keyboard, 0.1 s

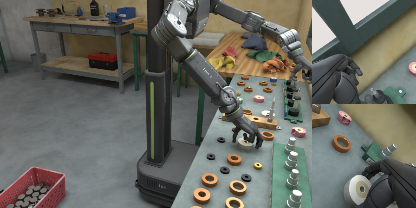R 331 544 801, 1 100 0, 92 -1 -40, 69, tips 13 -2 104, 20 80 105, 5 80 106, -8 34 55, -18 33 50. L 625 402 1038, -13 97 -19, -83 0 55, 26, tips 13 -13 91, 13 -66 92, 6 -37 62, -8 -34 55, -18 -33 50. Base. Camera 563, 0 43 90, 100 0 0

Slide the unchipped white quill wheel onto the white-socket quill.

R> x12 thumb 0 5 0 index 0 -5 0 middle 0 -6 0 L> x1
